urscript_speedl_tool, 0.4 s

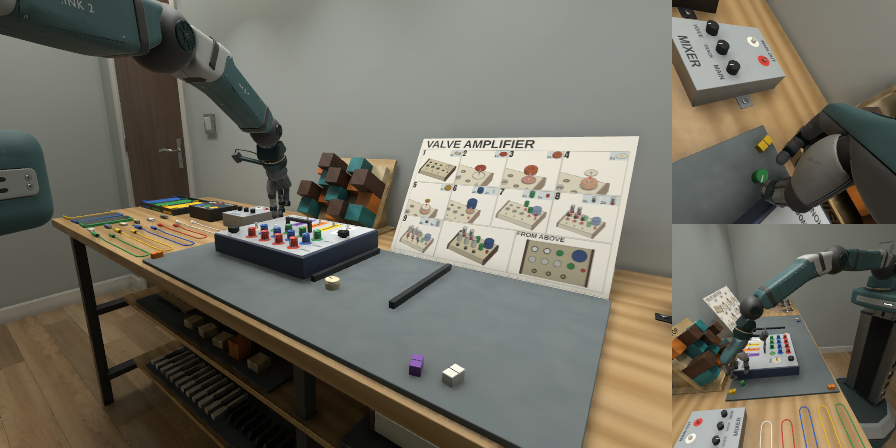R -166 201 979, -5 99 -16, 27 17 95, 13, tips 15 27 124, 15 66 125, 6 44 74. Base. Camera 266, 0 23 97, 100 1 0

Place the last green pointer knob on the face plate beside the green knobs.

speedl(in_tool([-0.001, 0.016, 0.081, 0.00, 0.00, 0.00]), a=5)
rq_move(221)
set_thumb([0.000, 0.000, 0.000])
set_index([0.000, 0.000, 0.000])
set_middle([0.000, 0.000, 0.000])
set_base([0.000, 0.000, 0.000])
